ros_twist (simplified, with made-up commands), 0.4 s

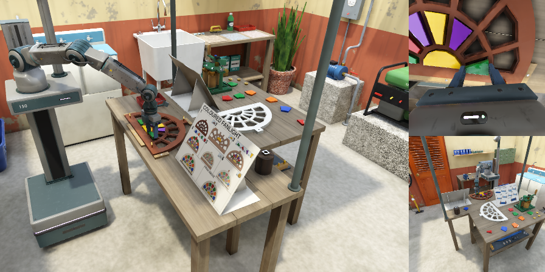R 538 470 46, 0 0 -100, 98 20 0, 53. Base. Camera 1819 7 870, -73 44 -53, 50 86 3

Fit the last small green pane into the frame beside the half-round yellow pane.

twist: {linear: {x: -0.002, y: 0.002, z: -0.025}, angular: {x: 0.00, y: 0.00, z: 0.00}}
gripper: {position: 0.042}
cmd_vel: {linear: {x: 0.000, y: 0.000}, angular: {z: 0.000}}
